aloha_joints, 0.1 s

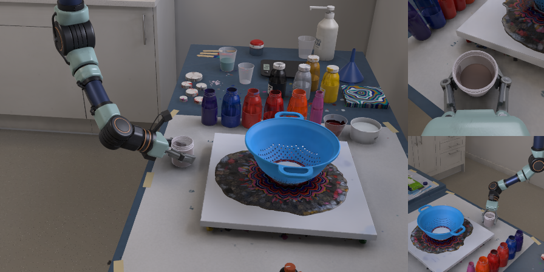R joints 10 -15 72 68 -67 64, 239 158 30, 29 81 -50, 94 -34 0, 62. Torso joints 536. Base. Camera 1102 -606 795, -61 59 -52, 69 72 1
[0.179, -0.267, 1.251, 1.189, -1.165, 1.114, 0.65, 0.536, 0.000, 0.000, 0.000]

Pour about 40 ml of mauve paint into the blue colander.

[0.179, -0.267, 1.251, 1.189, -1.165, 1.113, 0.54, 0.536, 0.000, 0.000, 0.000]
